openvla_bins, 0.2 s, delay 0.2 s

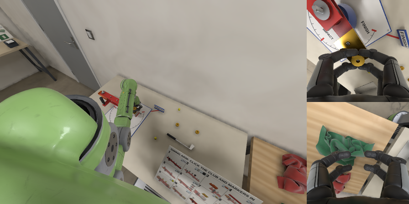R 654 596 391, 0 61 79, -98 -17 13, 28, tips 18 -22 130, 18 22 130, -18 22 130, -18 -22 130. L -141 59 845, 0 60 80, 92 -30 23, 0, tips 19 8 129, 18 -7 129, -18 -7 129, -18 7 128. Base. Camera 869, 0 -61 -79

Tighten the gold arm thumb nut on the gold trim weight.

128 128 128 128 128 128 57 128 128 128 128 128 128 128 128 128 128 128 128 128 128 128 128 176 191 0 128 126 128 128 129 128 128 130 127 128 127 127 128 128 128
